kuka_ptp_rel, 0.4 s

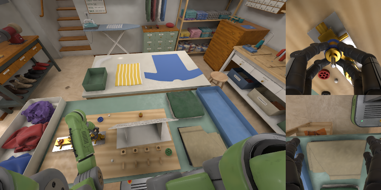R joints 85 -50 86 73 126 140 -49, 106 -496 186, 0 0 -100, 0 100 0, 126, tips 18 -74 147, 18 74 147, -18 74 147, -18 -74 147. L joints 21 -7 20 97 124 143 69, 411 322 96, 0 0 -100, -83 55 0, 14, tips 19 14 146, 18 -16 146, -18 -13 146, -18 12 146. Torso joints 830. Base. Camera 108 -8 853, 64 -7 -76, -10 -99 0

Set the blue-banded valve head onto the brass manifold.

R: PTP_REL {A1 -0.09, A2 -0.10, A3 0.02, A4 0.10, A5 -0.04, A6 0.02, A7 0.06}
L: PTP_REL {A1 0.24, A2 0.54, A3 -1.32, A4 -0.46, A5 1.66, A6 -2.09, A7 1.42}
L: GRIP(0.6)
